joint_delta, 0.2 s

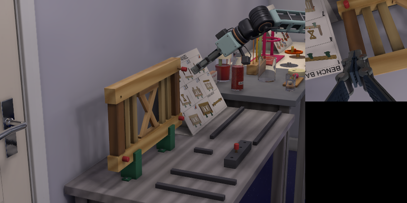R joints 86 89 102 139 59 -65 -123, 535 -78 1040, 77 6 -63, -8 100 1, 0. Torso joints 382. Base. Camera -190 1494 1419, 48 -83 -28, -87 -50 -2

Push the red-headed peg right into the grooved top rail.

R494499497493498502500501
